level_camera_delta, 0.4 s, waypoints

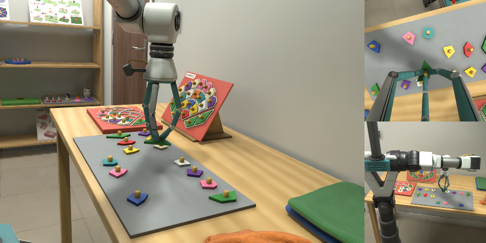R -47 260 790, 0 100 -1, 25 1 97, 8, tips 0 -10 199, 10 6 199, -8 5 199. Base. Camera 1125, 2 26 96, 100 -6 0

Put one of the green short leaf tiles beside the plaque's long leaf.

R475500625501561500492t500510497i488491495m513493495 B500500500
